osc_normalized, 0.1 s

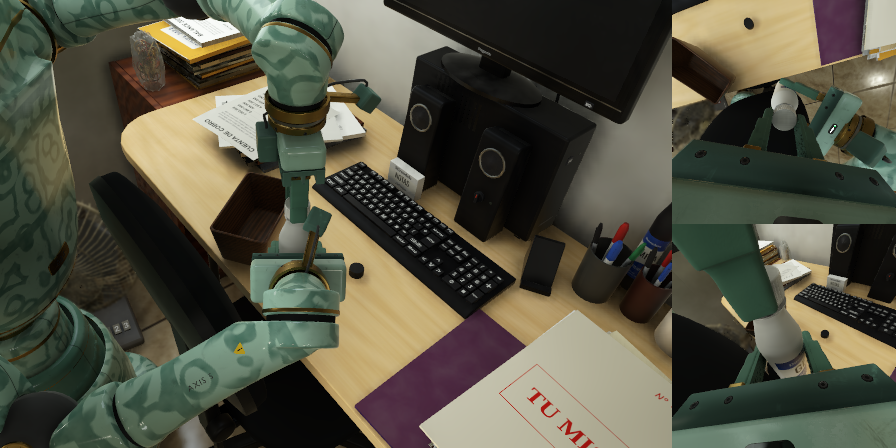R 547 -45 224, -15 88 -44, 99 16 -1, 47. L 546 -51 315, 0 1 -100, 29 -96 -1, 31. Camera 620 -566 769, -3 73 -68, 99 10 6

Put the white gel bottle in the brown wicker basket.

[0.000, 0.000, 0.000, 0.000, 0.000, 0.000, -0.31, 0.000, 0.000, 0.000, 0.000, 0.000, 0.000, 0.62]
